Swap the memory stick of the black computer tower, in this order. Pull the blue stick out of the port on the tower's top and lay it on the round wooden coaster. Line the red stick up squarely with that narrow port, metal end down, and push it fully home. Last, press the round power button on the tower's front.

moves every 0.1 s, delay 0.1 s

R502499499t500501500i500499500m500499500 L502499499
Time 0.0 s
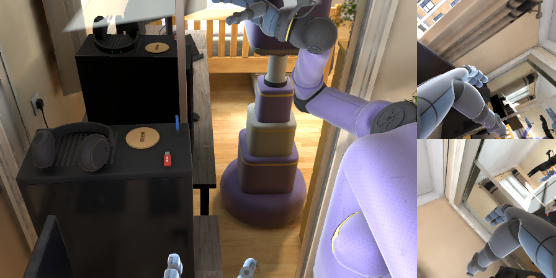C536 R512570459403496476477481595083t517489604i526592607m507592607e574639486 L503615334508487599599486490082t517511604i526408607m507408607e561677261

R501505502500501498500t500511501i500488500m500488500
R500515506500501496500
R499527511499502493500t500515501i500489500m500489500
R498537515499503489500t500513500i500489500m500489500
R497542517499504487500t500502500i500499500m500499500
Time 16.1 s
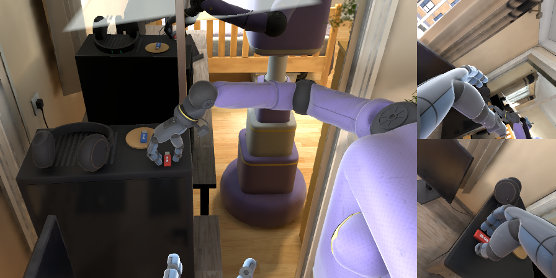C536 R477670458500600500400500492028t517518606i526562606m507562606e570639484 L503615334508487599599486490082t517511604i526408607m507408607e561677261

R501501499
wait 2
Rt500506500i500495500m500495500
hold
R501501499
Rt500507499i500495500m500495500
Ri500496500m500496500
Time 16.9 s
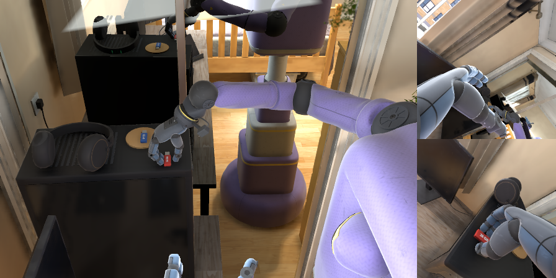C536 R477670458500600500400500492022t516519606i526557606m507557606e569639484 L503615334508487599599486490082t517511604i526408607m507408607e561677261

Rt500507499
hold
R501500499t500507500i500499500m500499500
R501500499500500500500t500503499
R501499499t501505499i500498500
R501498499
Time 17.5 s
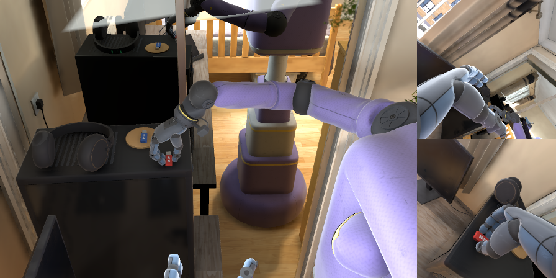C536 R477670458501600500400501492016t516522606i526553606m507553606e569639484 L503615334508487599599486490082t517511604i526408607m507408607e561677261

R501495499t501505499i500497499m500498499
R501492499
R502490499t500504499
R502492499
hold
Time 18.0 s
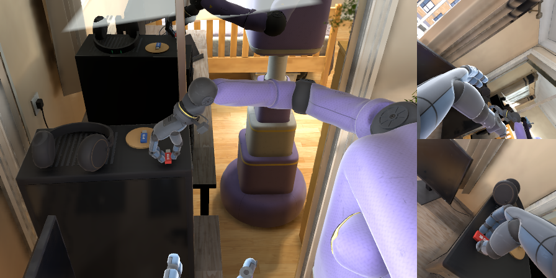C536 R477667458501600500400501492015t517523606i526553606m507553606e569638484 L503615334508487599599486490082t517511604i526408607m507408607e561677261

hold
hold
hold
Re497506497
Re496510495
Re496511494
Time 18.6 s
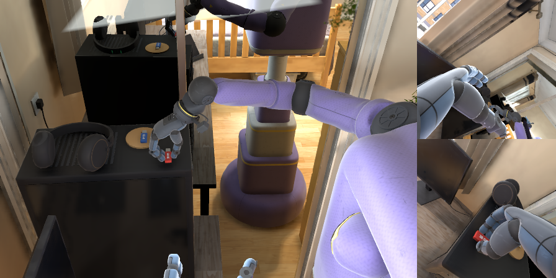C536 R477667458501600500400501492015t517523606i526553606m507553606e569640483 L503615334508487599599486490082t517511604i526408607m507408607e561677261

R502495499498502502500
R502492500496504504500
R503487501493507506500
R503484501490510509500
R504485504489511510500
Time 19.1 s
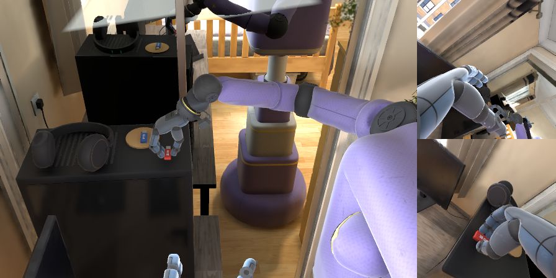C536 R477663458491599491400491502015t517523606i526553606m507553606e573641485 L503615334508487599599486490082t517511604i526408607m507408607e561677261

R505489507488511510500
R505493511488512511500
R505496513488512511500
R506497514488512510500
R506497514488512510500
